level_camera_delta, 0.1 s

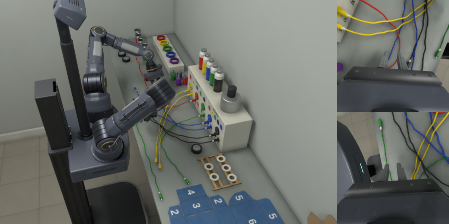R -131 1210 1359, -16 91 37, 98 10 19, 21. L -62 1221 1650, 26 87 -42, -82 -3 -57, 24. Base. Camera 1301, 0 65 76, 100 0 0

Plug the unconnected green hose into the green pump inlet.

R475508549498498499500 L470507546503517498500 B500500500
